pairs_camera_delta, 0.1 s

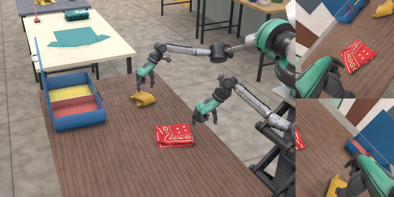R -12 -56 1793, 2 86 50, -85 28 -45, 41, tips 15 8 124, 15 85 126, 6 44 74, -10 41 66, -21 39 60. L 250 106 1515, 9 86 50, 100 -9 -3, 53, tips 15 0 125, 15 -93 126, 7 -43 74, -10 -40 66, -21 -39 60. Base. Camera 960, -2 -87 -50

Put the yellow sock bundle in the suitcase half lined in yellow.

R: position x=-19 y=-26 z=+44 rotation rx=-0.5 ry=-5.4 rz=-2.7 grip=-1 thumb thumb_x=+0 thumb_y=+0 thumb_z=+0 index index_x=+0 index_y=+1 index_z=+1 middle middle_x=+0 middle_y=+0 middle_z=+0 ring ring_x=+0 ring_y=+0 ring_z=+0 little little_x=+0 little_y=+0 little_z=+0 | L: position x=-29 y=-14 z=+38 rotation rx=+0.3 ry=-0.7 rz=-0.8 grip=-1 thumb thumb_x=+0 thumb_y=+0 thumb_z=+0 index index_x=+0 index_y=+0 index_z=+0 middle middle_x=+0 middle_y=+0 middle_z=-1 ring ring_x=+0 ring_y=+0 ring_z=+0 little little_x=+0 little_y=+0 little_z=+0 | base forward=+0 left=+0 turn_left=+0.0
